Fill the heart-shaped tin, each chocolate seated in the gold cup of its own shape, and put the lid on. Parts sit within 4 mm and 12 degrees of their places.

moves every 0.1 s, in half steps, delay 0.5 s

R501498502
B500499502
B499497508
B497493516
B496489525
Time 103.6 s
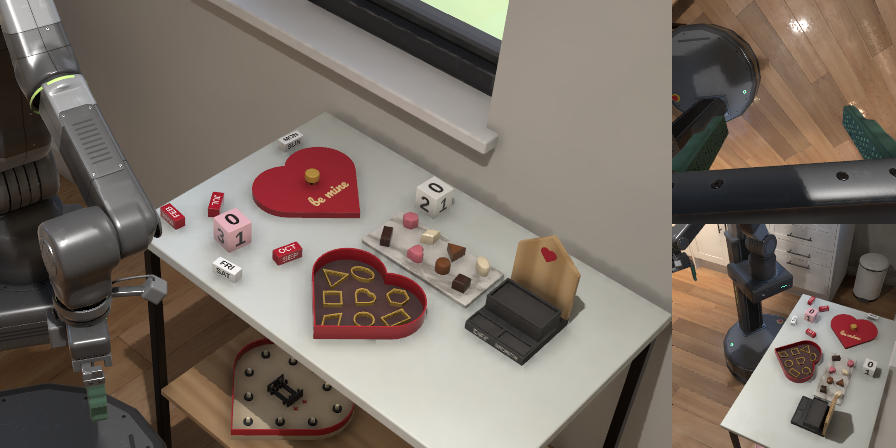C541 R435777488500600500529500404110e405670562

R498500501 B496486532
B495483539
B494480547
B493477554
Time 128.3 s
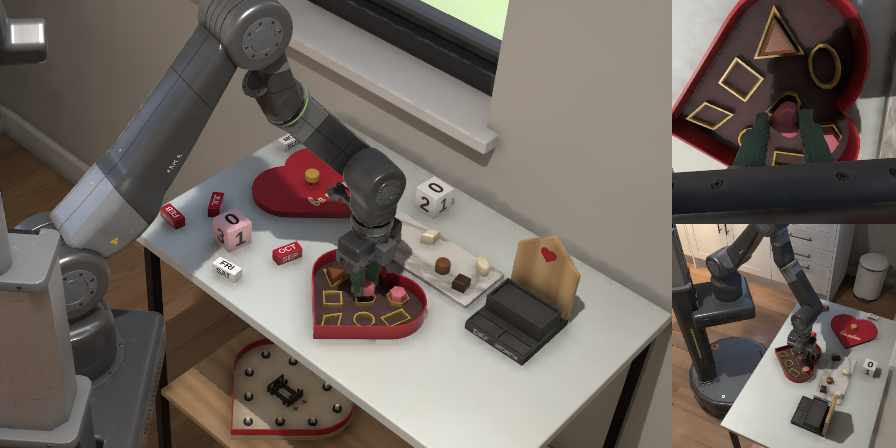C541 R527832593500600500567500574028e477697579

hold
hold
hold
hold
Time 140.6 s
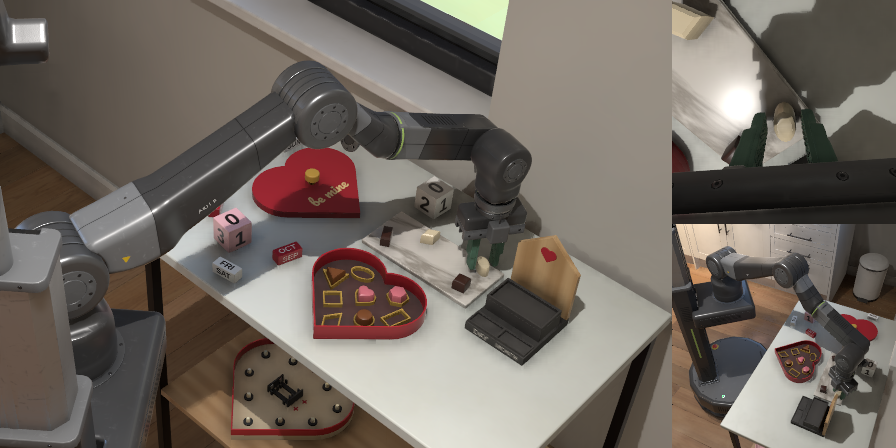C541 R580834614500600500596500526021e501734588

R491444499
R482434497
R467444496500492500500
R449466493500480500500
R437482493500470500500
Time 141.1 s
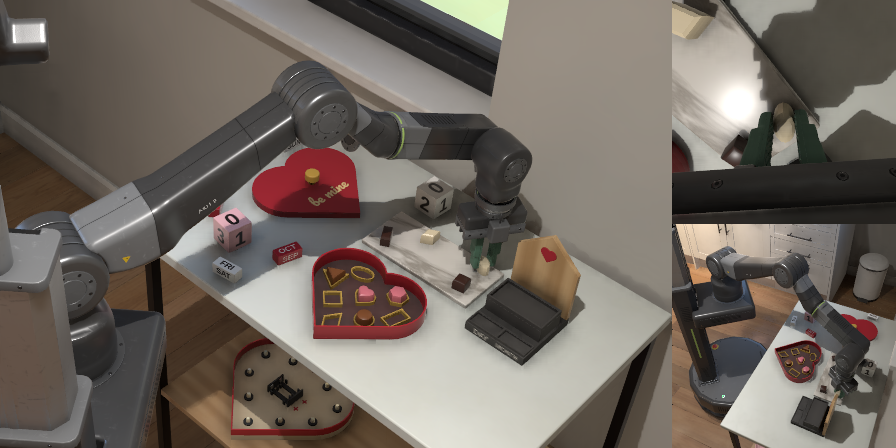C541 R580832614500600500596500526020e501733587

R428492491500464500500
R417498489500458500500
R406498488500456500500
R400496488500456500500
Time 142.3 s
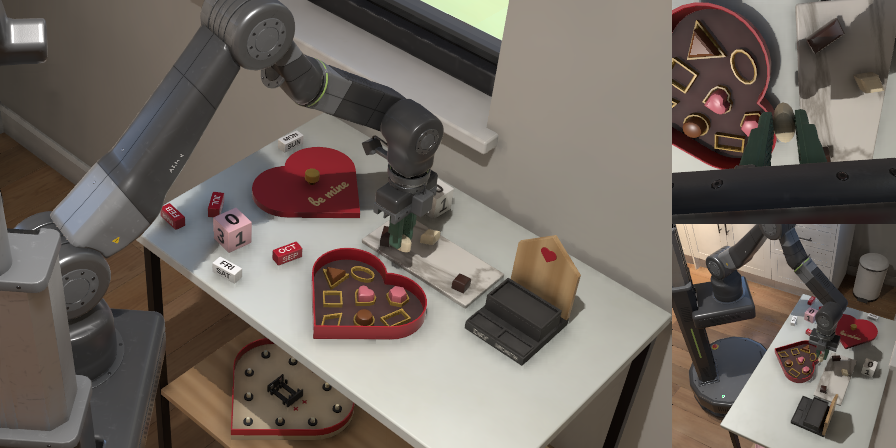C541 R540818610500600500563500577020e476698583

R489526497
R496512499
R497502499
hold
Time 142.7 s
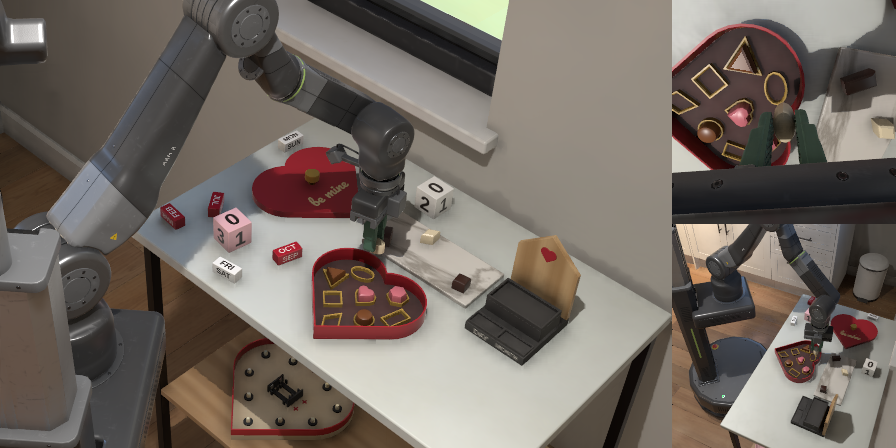C541 R528822608500600500545500589020e472695584

hold
R499508498
R499516498
R497520499
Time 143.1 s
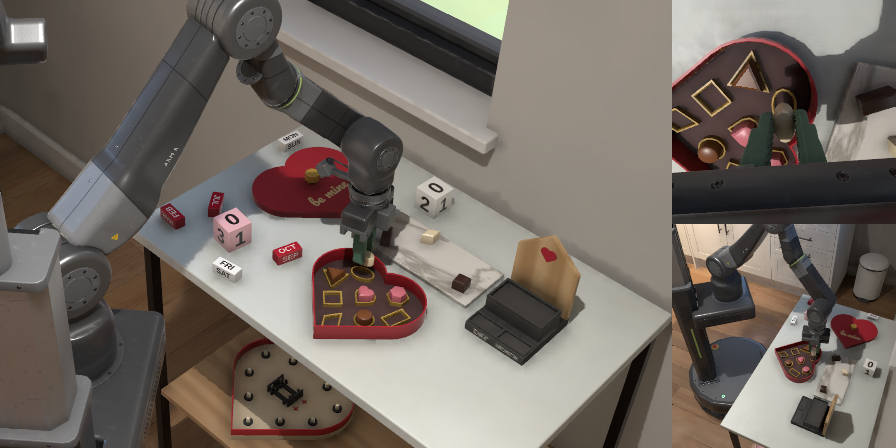C541 R526827608500600500545500589020e472696585

R497520499
R497520499500498500500
R499518498
R499514498
R497510499499500498510
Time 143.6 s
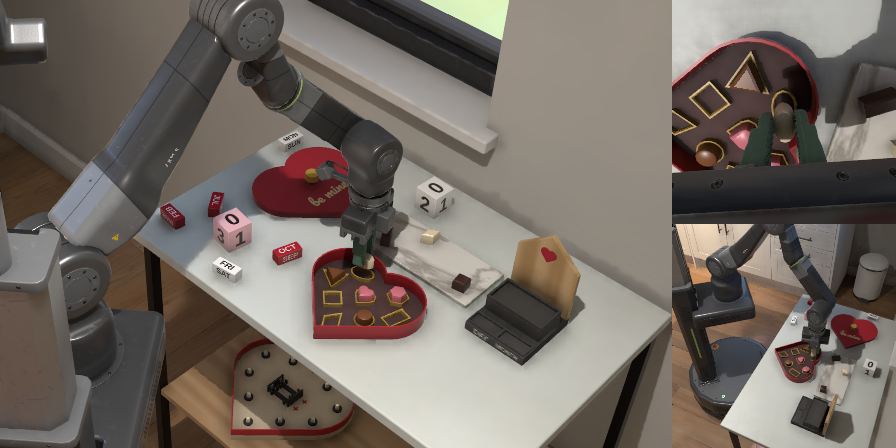C541 R526829608500600500545500589020e473697586

R497506499500500500506
hold
hold
hold
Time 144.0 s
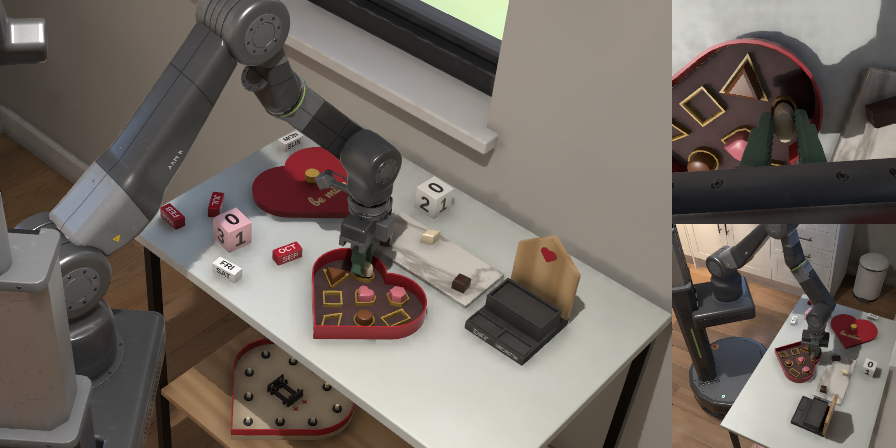C541 R526833608500600500545500589020e475700588

hold
hold
hold
R497482499
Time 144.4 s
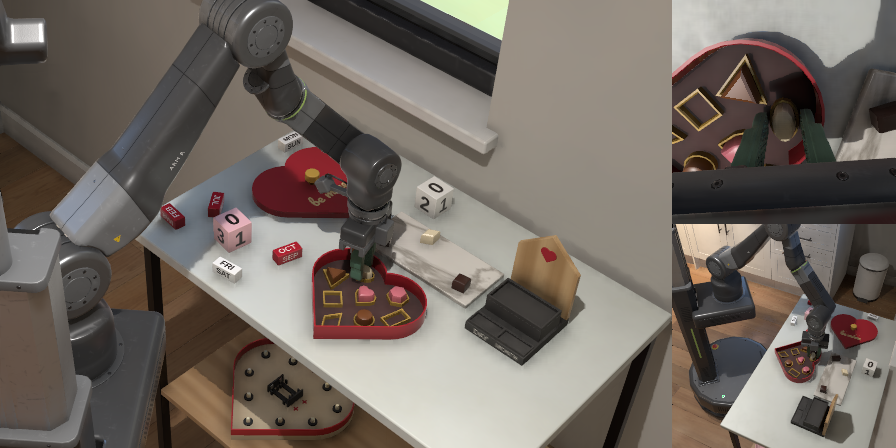C541 R526835608500600500545500589030e476701588

R500464500
R510446497
R525438494499502498503
R556454491499504498500
R584478488500506500504
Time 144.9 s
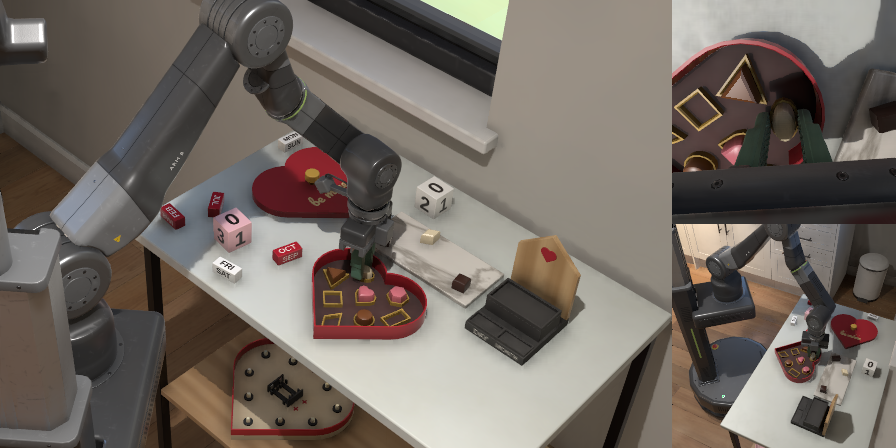C541 R526834608500600500545500589026e475700588

R598494486500506500500
R598496484500506500500
R598496484500506500500
R596500484502508499503
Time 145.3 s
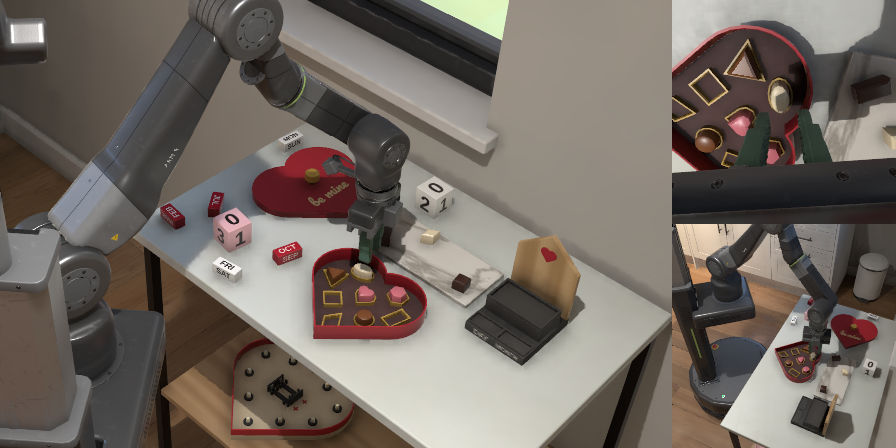C541 R533822607501600500546500589028e474696583

R582510487501506497500
R562518491499504498500
R534522495
R512522498
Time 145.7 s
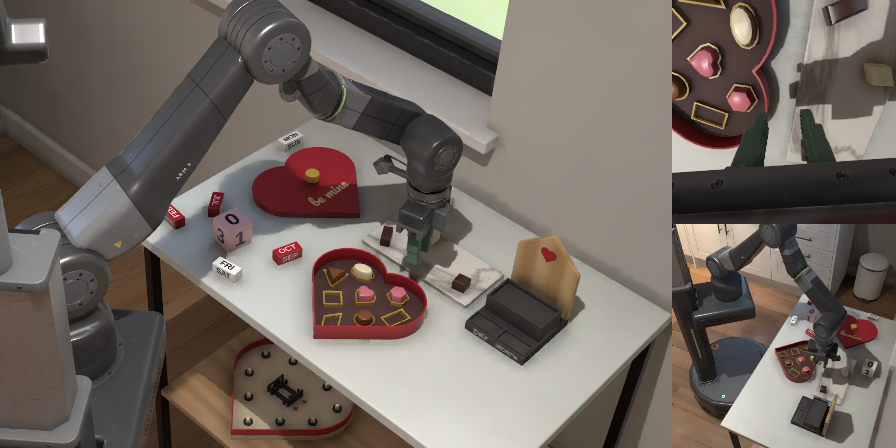C541 R555822604500600500550501587030e486706581

R501514497
hold
hold
hold
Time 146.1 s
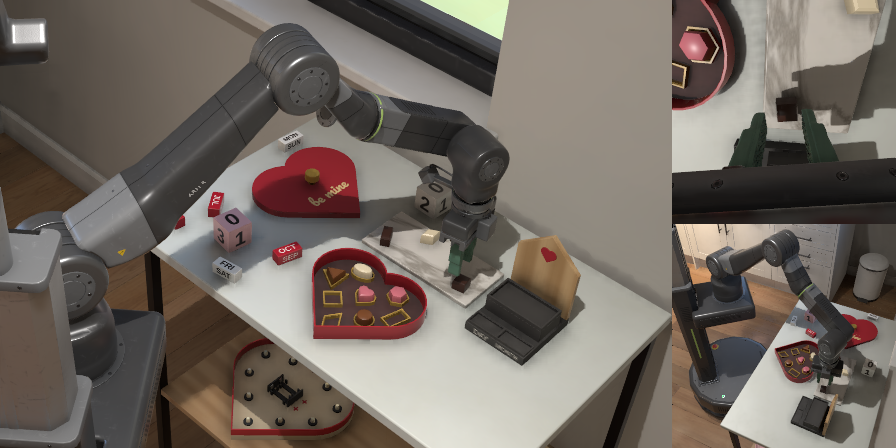C541 R569825602500600500553500585033e493714581

R498506501500502500500
R498514501502504499500
R497520499502504499500
R497518499
R497514499
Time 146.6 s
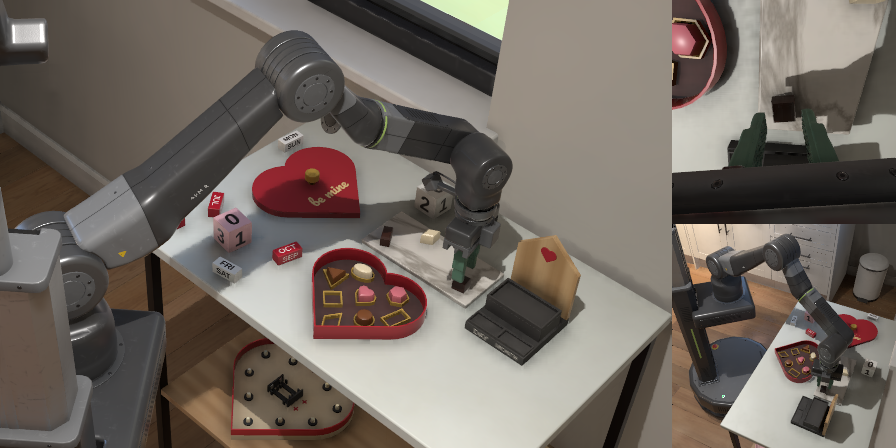C541 R570827602500600500553500585033e495717581

R499510498500500500486
R499506498
hold
hold
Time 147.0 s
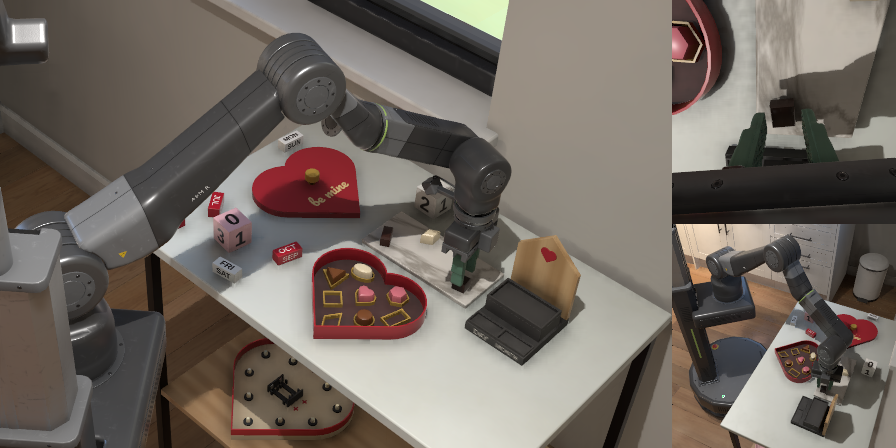C541 R570830602500600500555500584033e496719581

hold
hold
R497496499
R497482499500500500493
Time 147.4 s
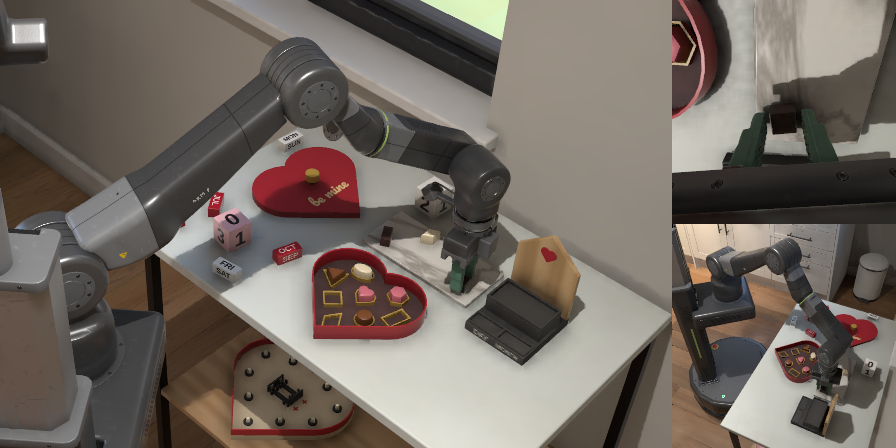C541 R570833602500600500555500583033e497721582

R497464499500500500504
R489444497
R480432496500502500500
R464444493500512500500
R451468490500524500500
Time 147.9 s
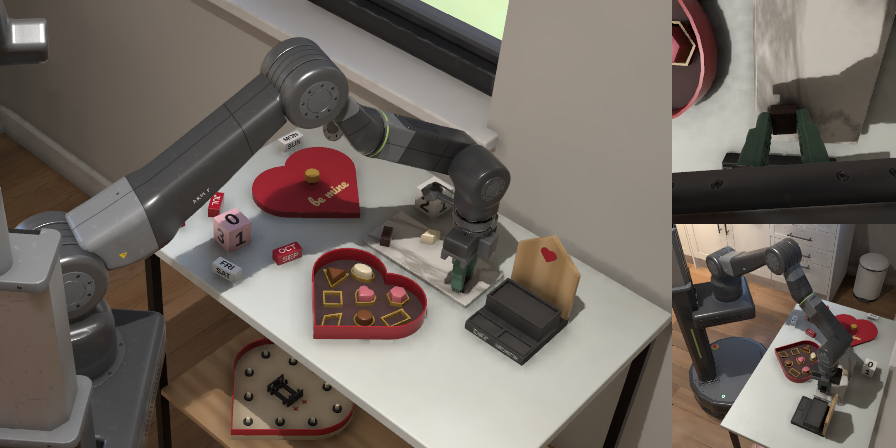C541 R570833602500600500555500583024e497720582

R438486488500534500500
R426496486500540500500
R413498484500544500500
R402498481500546500500
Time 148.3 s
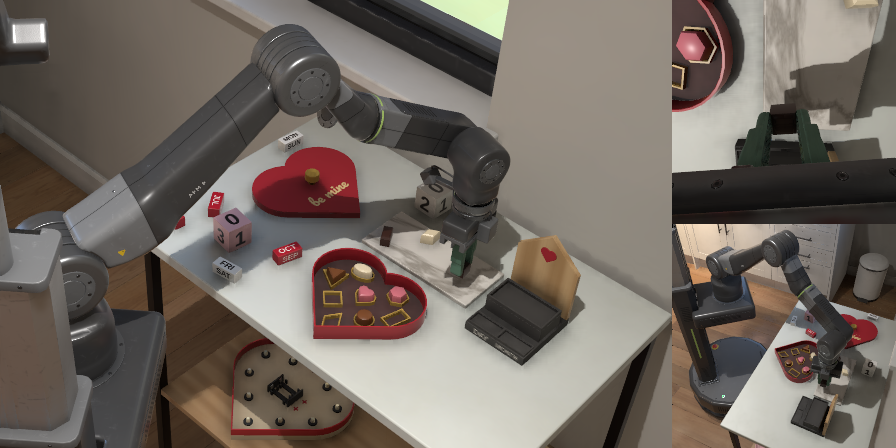C541 R567821602500600500557499582024e491710579

R397498480501548502500
R397498480499548503500
R409500483498544501500
R422500485500538500500
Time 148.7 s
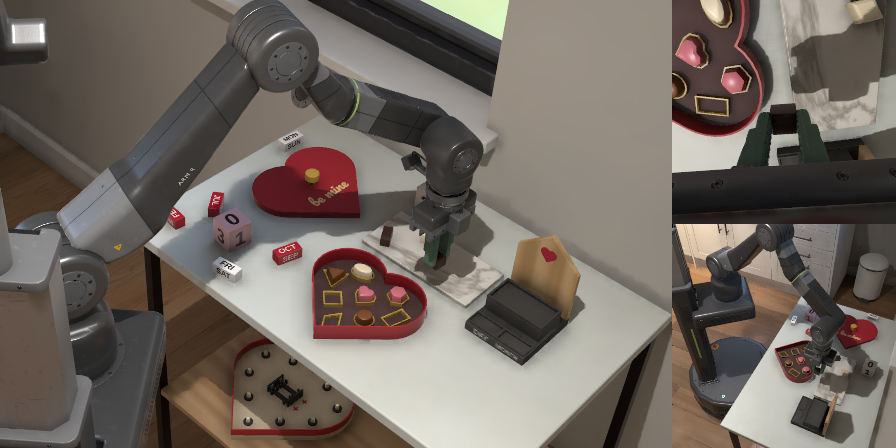C541 R555818599501600500574499567024e484702578

R440500490501538502500
R455502491501536502500
R460518492500522500500
R460534494
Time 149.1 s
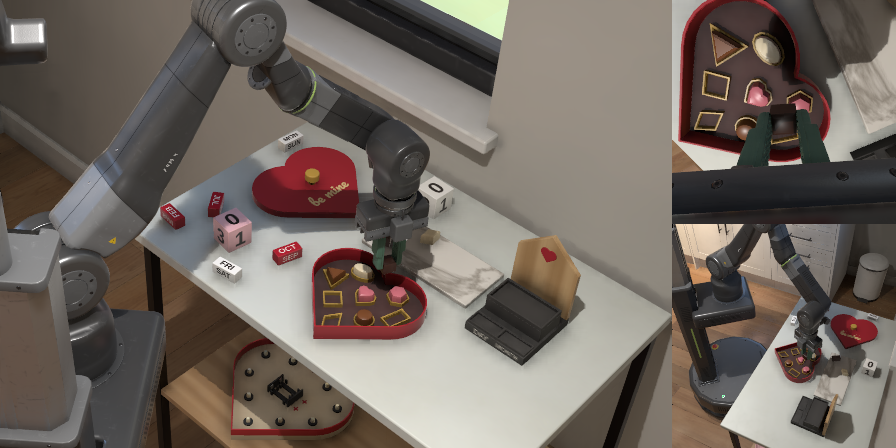C541 R530818595501600500595499533024e470690576

R473536496
R489528497
R497514499
R497504499
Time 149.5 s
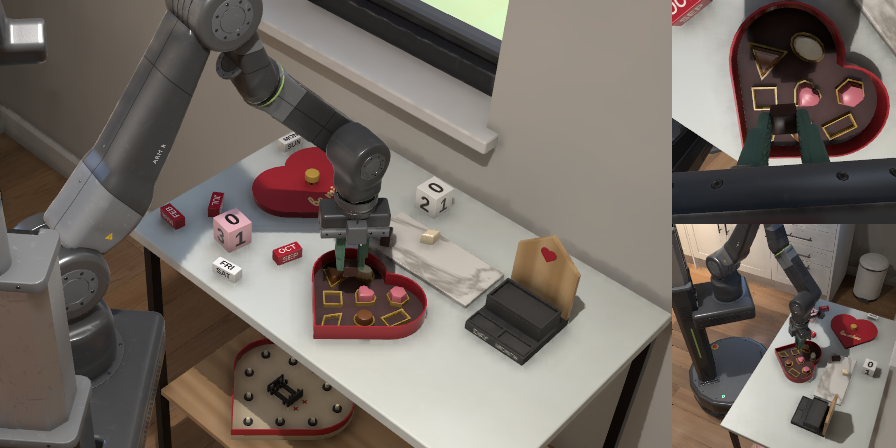C541 R518819592500600500600500506024e466686575

hold
hold
R499510498
R499522498
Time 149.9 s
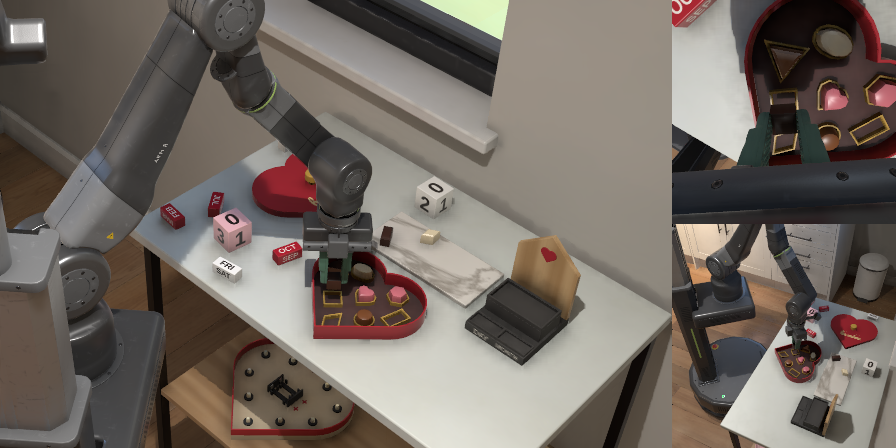C541 R514826592500600500600500505024e467688578

R500526500
R500524500
R497520499
R497516499500500500510
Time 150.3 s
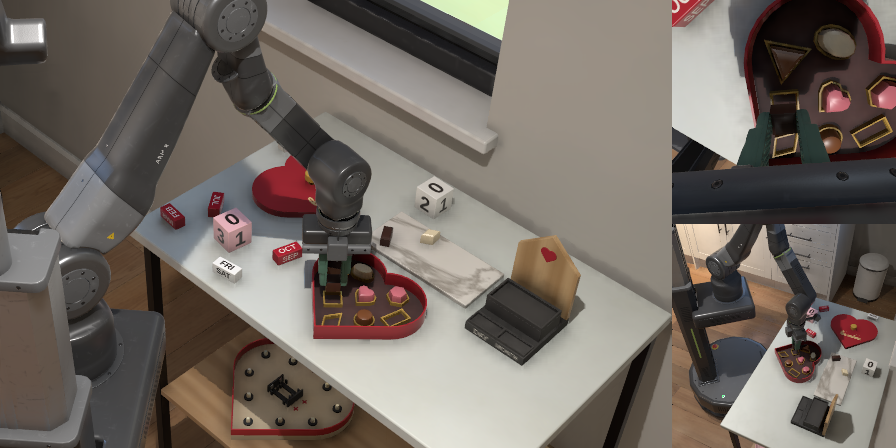C541 R514827592500600500600500505024e468689578

R497508499500500500506
hold
hold
hold
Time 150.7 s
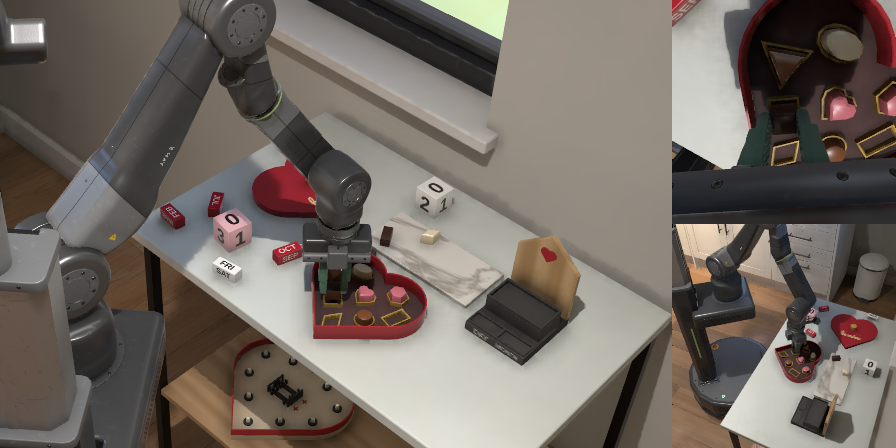C541 R514833592500600500600500505024e472693581

hold
hold
hold
R499486498
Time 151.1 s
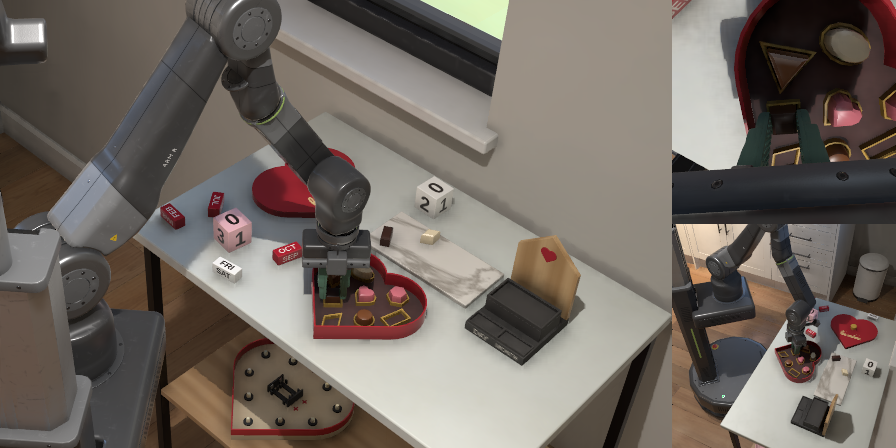C541 R514835592500600500600500505027e472694581

R500468500
R502448508
R510440520500502500500
R526454542500508500500
R539476563500514500500
R545492576500516500500
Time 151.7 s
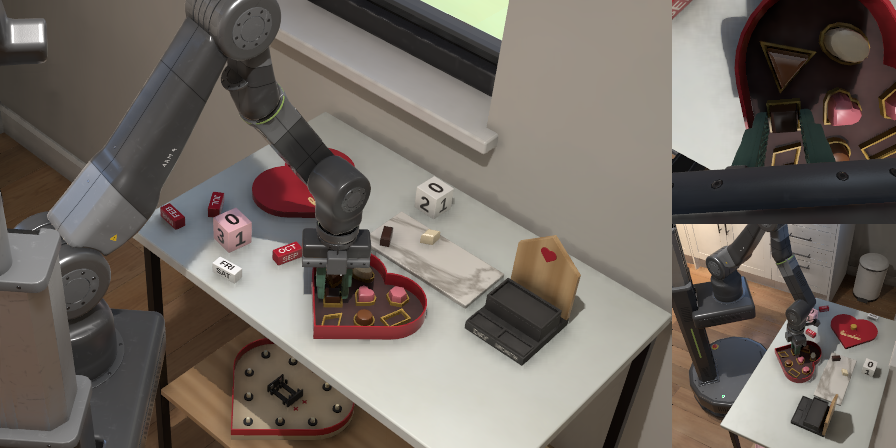C541 R514833592500600500600500505030e471692580

R549498581500516500497
R549498583502516499500
R548498579502514499497
R543498568500514500500
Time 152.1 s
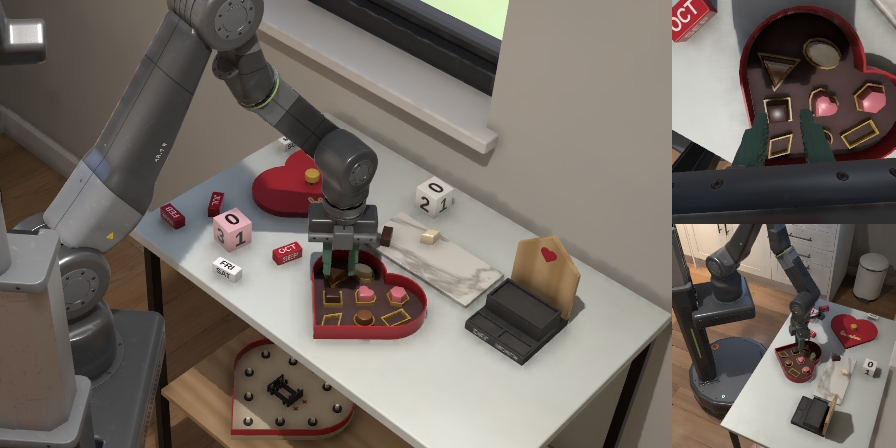C541 R518822598500600500600500501030e467690580

R535502556500512500500
R527510544502508499500
R522518535502506499500
R513522521
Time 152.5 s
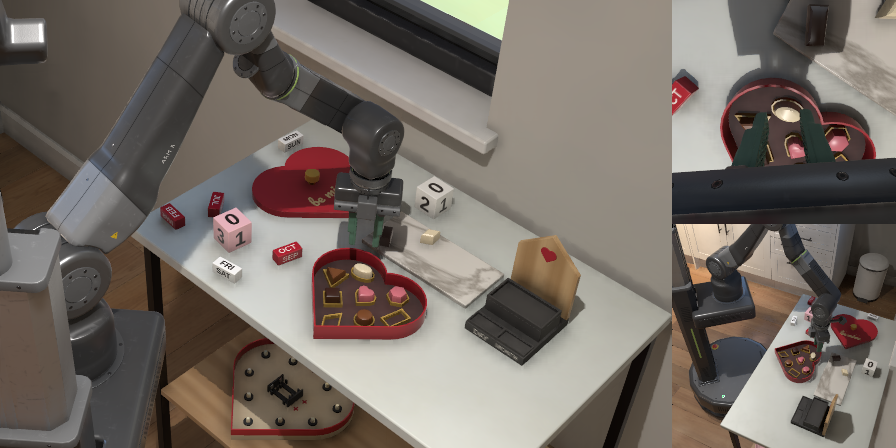C541 R529822617500600500599500488027e472698589

R502522508
R498512501
hold
hold
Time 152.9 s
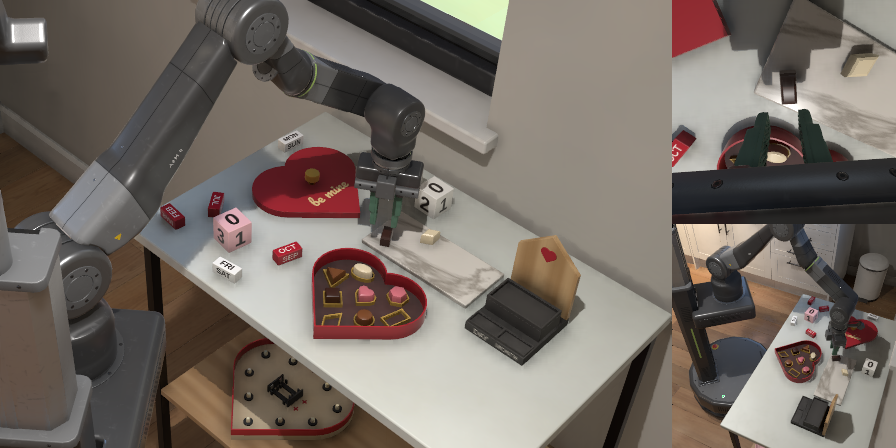C541 R537823629500600500598500481027e476706595

R499506496
R499516496
R497520499
R497518499
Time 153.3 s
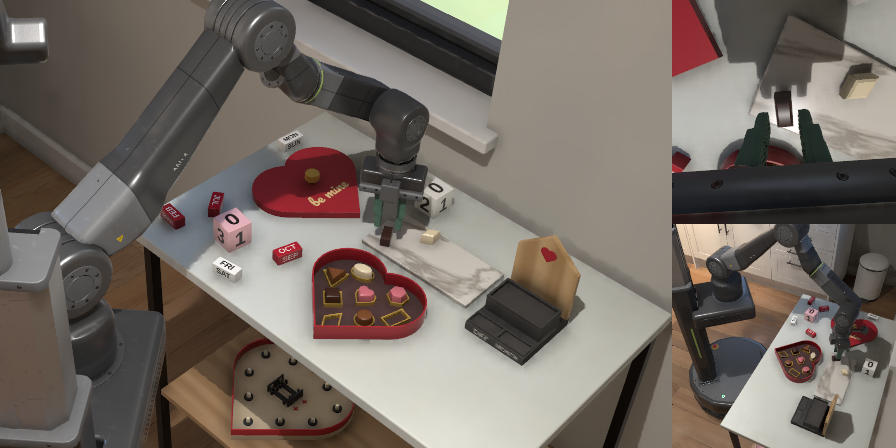C541 R538827631500600500598500480027e477708596

R497514499
R499510498499500498487
R499506498
hold
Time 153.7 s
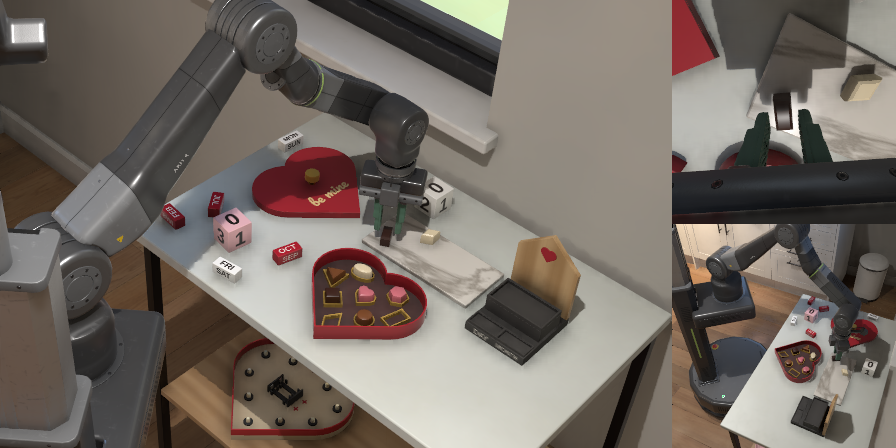C541 R538831631500600500598500480027e478710597

R497498499
hold
R497498499502500499493
R497496499
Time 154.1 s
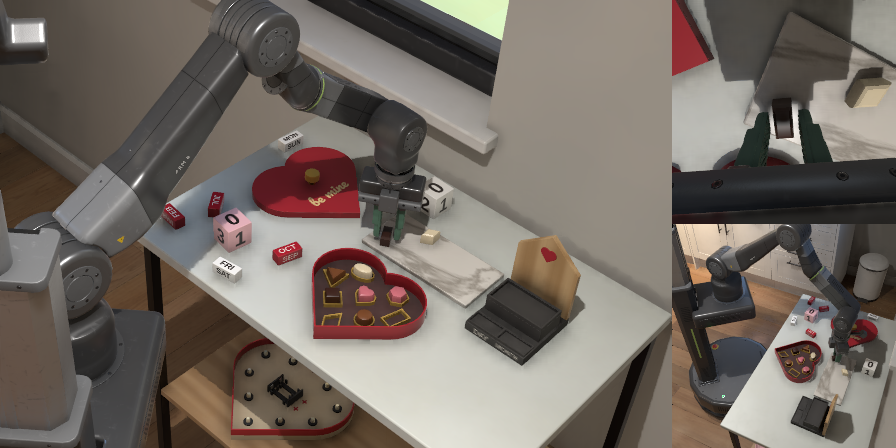C541 R538833631500600500598500480027e478711598

R499482498
R499464496
R498442488
R499430477500502500500
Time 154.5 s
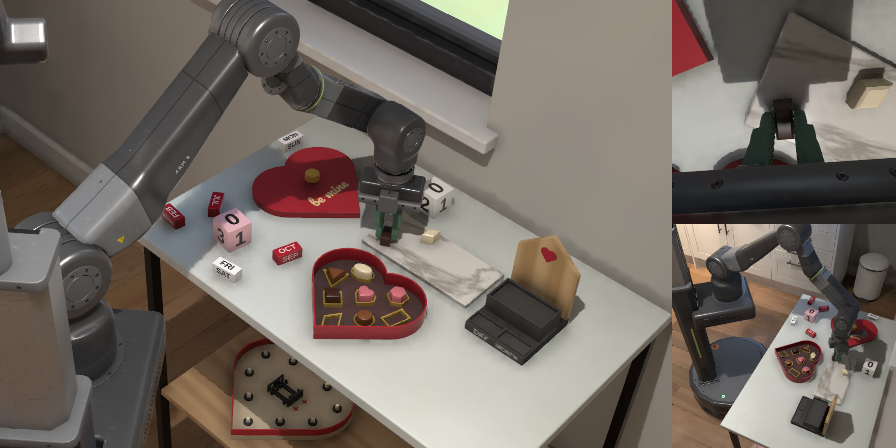C541 R538833631500600500598500480017e478711598

R500446460498516501500
R501470445498530501500
R503488430501538502500
R502494415500542500500
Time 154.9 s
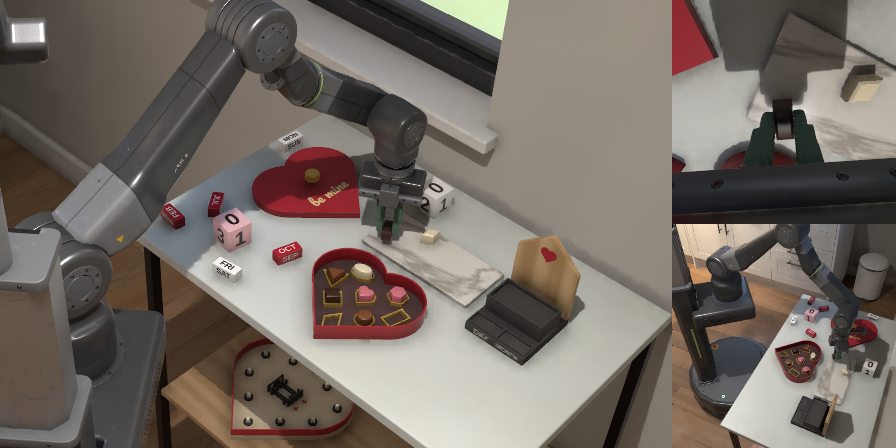C541 R538826630501600501598499480017e476707595

R503498403500544500500
R501498399500546500500
R503498405500544500500
R502498413500540500500
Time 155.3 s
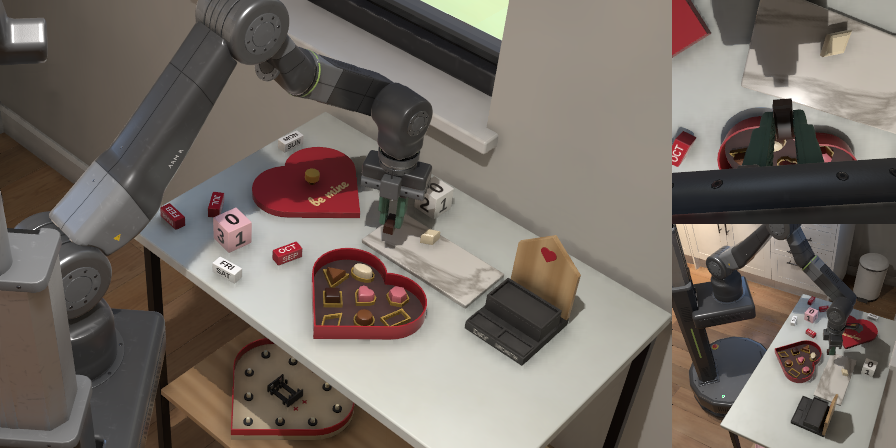C541 R539819618500600500592500461017e475700587

R502500432500540500500
R501504449498538501500
R501518456498524501500
R502532460
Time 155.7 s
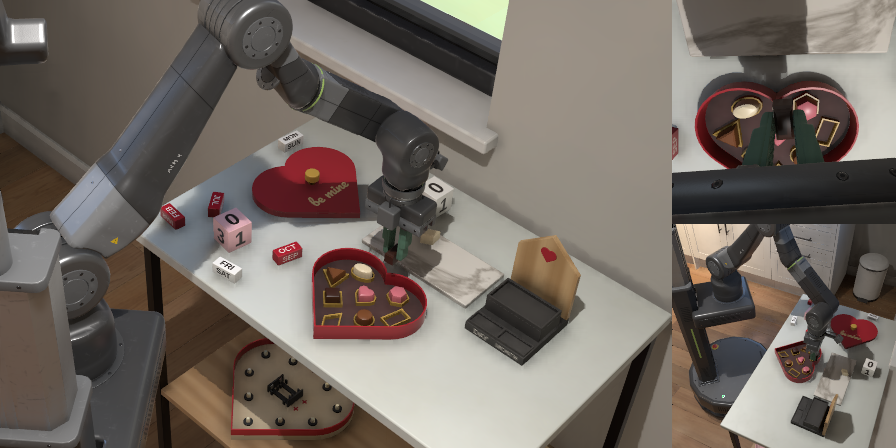C541 R540819597500600501574500432017e477695577

R500534475
R499528490
R497516497
hold
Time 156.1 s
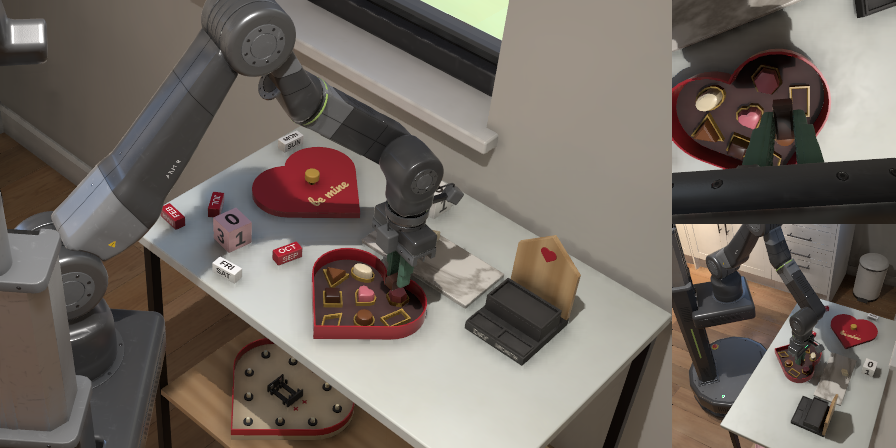C541 R540819586500600500555500416017e478693572

R498498501
hold
hold
hold
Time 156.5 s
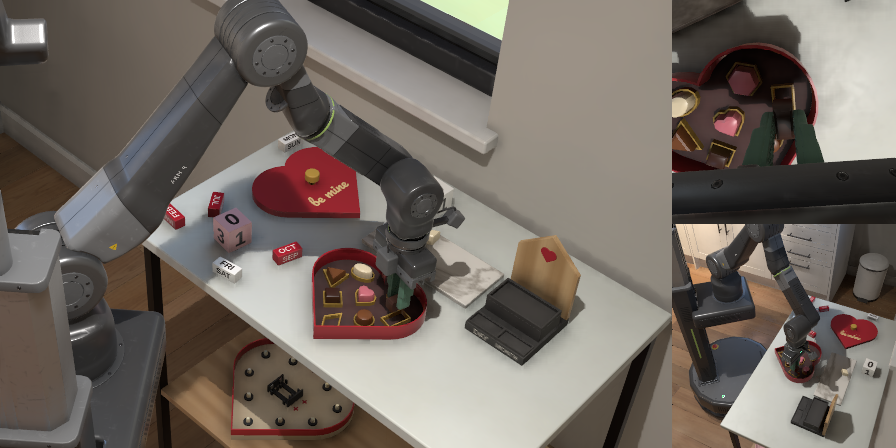C541 R541827581500600500554500416017e482697571

R499510498
R499522498499500498500
R500528500
R498524501
R498520501
R498516501502498499510
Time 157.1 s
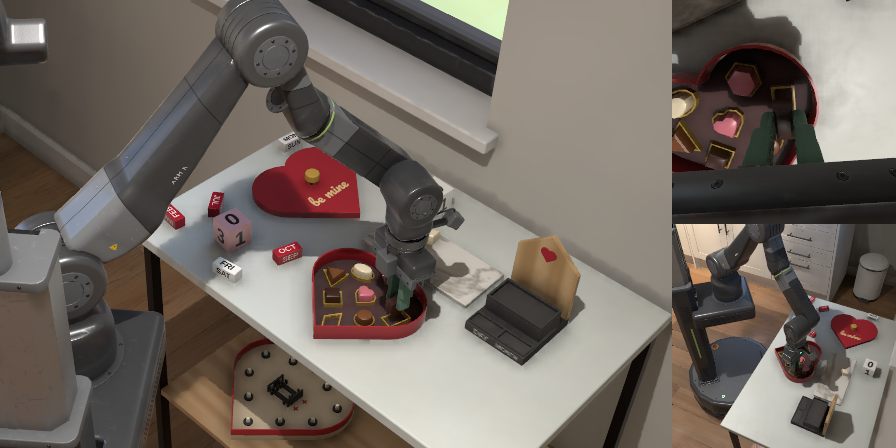C541 R541828581500600500554500416017e483697571

R497510499500498500506
R497502499500500500500
hold
R499498498
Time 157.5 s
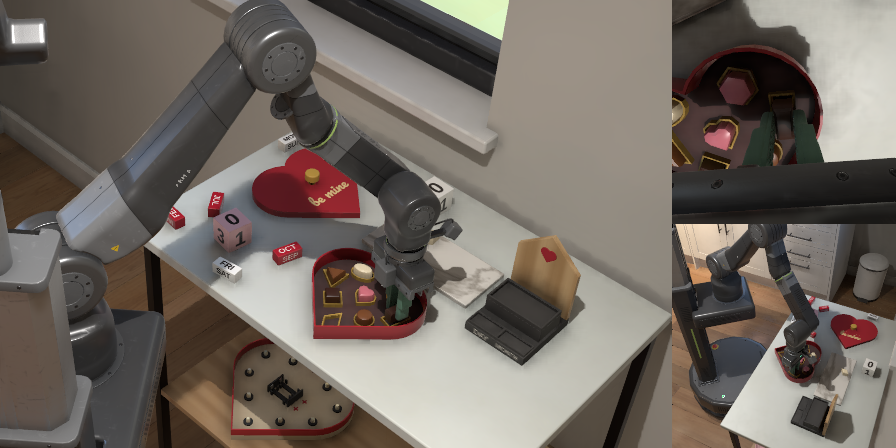C541 R541833581500600500554500416017e485700572

hold
hold
hold
R498482501
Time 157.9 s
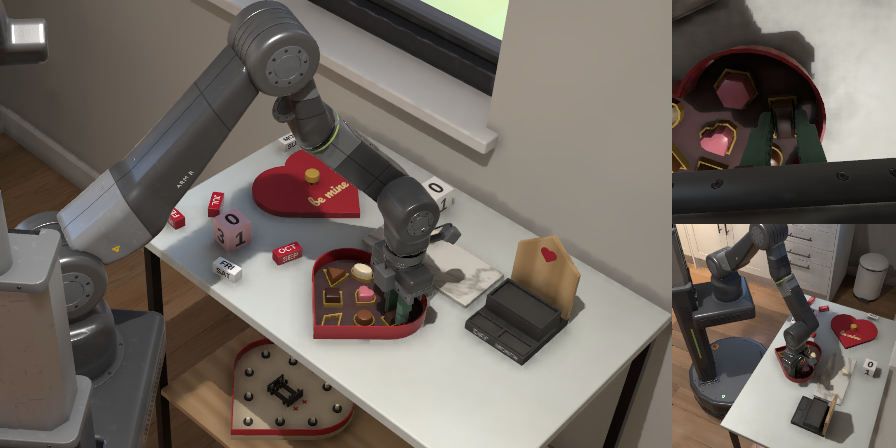C541 R541835581500600500554500416023e486701573

R499464503
R501446510
R507438523500502500500
R513456540500516500500
R517480553500532500503
